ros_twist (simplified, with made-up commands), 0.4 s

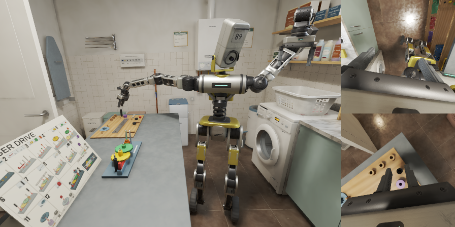R -32 -871 117, -5 -47 -88, -99 11 0, 32. L 229 332 466, 0 0 -100, 0 -100 0, 110. Base. Camera 1208 17 507, -90 -30 -32, -30 95 -3

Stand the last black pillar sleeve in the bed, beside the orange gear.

right_twist: {linear: {x: 0.002, y: -0.002, z: -0.085}, angular: {x: 0.00, y: 0.00, z: 0.00}}
right_gripper: {position: 0.032}
left_twist: {linear: {x: 0.000, y: 0.000, z: 0.000}, angular: {x: 0.00, y: 0.00, z: 0.00}}
left_gripper: {position: 0.110}
cmd_vel: {linear: {x: 0.000, y: 0.000}, angular: {z: 0.000}}
